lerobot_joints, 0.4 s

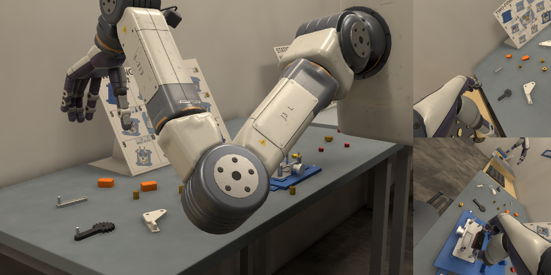R joints 102 52 -118 125 104 -37 -30, 388 -100 896, 0 -1 -100, 0 100 -1, 22, tips 15 21 124, 15 72 126, 7 45 63, -10 42 56, -22 42 51. L joints -14 58 57 126 75 -103 8, 355 483 1045, 0 0 -100, -100 0 0, 96, tips 15 12 123, 21 -106 124, 4 -106 125, -13 -107 122, -28 -104 102. Torso joints 663. Base. Camera -411 1016 1233, 68 -69 -24, -72 -70 -2
{"right_j1.pos": 102.1, "right_j2.pos": 52.2, "right_j3.pos": -118.4, "right_j4.pos": 124.8, "right_j5.pos": 103.8, "right_j6.pos": -36.7, "right_j7.pos": -30.0, "right_grip.pos": 23, "right_thumb_x.pos": 15.3, "right_thumb_y.pos": 21.3, "right_thumb_z.pos": 124.5, "right_index_x.pos": 15.4, "right_index_y.pos": 71.8, "right_index_z.pos": 125.5, "right_middle_x.pos": 6.7, "right_middle_y.pos": 45.1, "right_middle_z.pos": 63.0, "right_ring_x.pos": -10.3, "right_ring_y.pos": 42.1, "right_ring_z.pos": 56.0, "right_little_x.pos": -22.0, "right_little_y.pos": 41.9, "right_little_z.pos": 50.6, "left_j1.pos": -13.6, "left_j2.pos": 57.9, "left_j3.pos": 57.1, "left_j4.pos": 126.0, "left_j5.pos": 74.8, "left_j6.pos": -103.1, "left_j7.pos": 8.0, "left_grip.pos": 100, "left_thumb_x.pos": 15.1, "left_thumb_y.pos": 12.0, "left_thumb_z.pos": 123.1, "left_index_x.pos": 21.1, "left_index_y.pos": -105.7, "left_index_z.pos": 124.2, "left_middle_x.pos": 4.0, "left_middle_y.pos": -106.2, "left_middle_z.pos": 125.3, "left_ring_x.pos": -12.6, "left_ring_y.pos": -106.9, "left_ring_z.pos": 121.5, "left_little_x.pos": -28.1, "left_little_y.pos": -104.4, "left_little_z.pos": 102.2, "t1.pos": 662.6, "forward.pos": 0.0, "left.pos": 0.0, "turn_left.pos": 0.0}

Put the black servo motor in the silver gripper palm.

{"right_j1.pos": 96.0, "right_j2.pos": 47.9, "right_j3.pos": -118.4, "right_j4.pos": 122.4, "right_j5.pos": 102.0, "right_j6.pos": -34.3, "right_j7.pos": -34.8, "right_grip.pos": 8, "right_thumb_x.pos": 16.1, "right_thumb_y.pos": 29.0, "right_thumb_z.pos": 123.4, "right_index_x.pos": 16.2, "right_index_y.pos": 63.2, "right_index_z.pos": 123.7, "right_middle_x.pos": 6.7, "right_middle_y.pos": 45.2, "right_middle_z.pos": 63.0, "right_ring_x.pos": -10.6, "right_ring_y.pos": 42.3, "right_ring_z.pos": 55.9, "right_little_x.pos": -21.6, "right_little_y.pos": 41.9, "right_little_z.pos": 50.4, "left_j1.pos": -13.5, "left_j2.pos": 57.8, "left_j3.pos": 57.2, "left_j4.pos": 126.0, "left_j5.pos": 74.9, "left_j6.pos": -103.1, "left_j7.pos": 7.9, "left_grip.pos": 100, "left_thumb_x.pos": 15.1, "left_thumb_y.pos": 12.0, "left_thumb_z.pos": 123.1, "left_index_x.pos": 21.1, "left_index_y.pos": -105.6, "left_index_z.pos": 124.2, "left_middle_x.pos": 4.0, "left_middle_y.pos": -106.2, "left_middle_z.pos": 125.3, "left_ring_x.pos": -12.6, "left_ring_y.pos": -106.9, "left_ring_z.pos": 121.5, "left_little_x.pos": -28.2, "left_little_y.pos": -104.4, "left_little_z.pos": 102.2, "t1.pos": 662.6, "forward.pos": 0.0, "left.pos": -0.3, "turn_left.pos": 0.0}
